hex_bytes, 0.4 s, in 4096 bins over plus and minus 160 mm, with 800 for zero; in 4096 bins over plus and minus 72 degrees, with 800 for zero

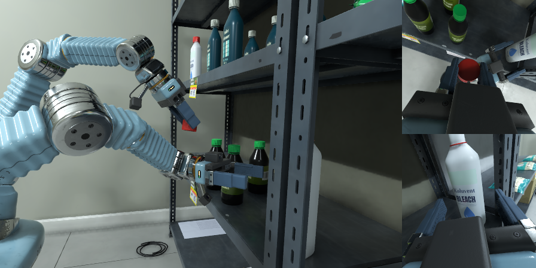R 117 156 559, 84 -3 -55, -55 0 -84, 94. L -28 45 682, 60 77 22, 43 -8 -90, 38. Camera 307, 0 11 99, 100 -2 0

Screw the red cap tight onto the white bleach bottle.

84E71A86B74C7D88050006586DD3BE833878777FFF
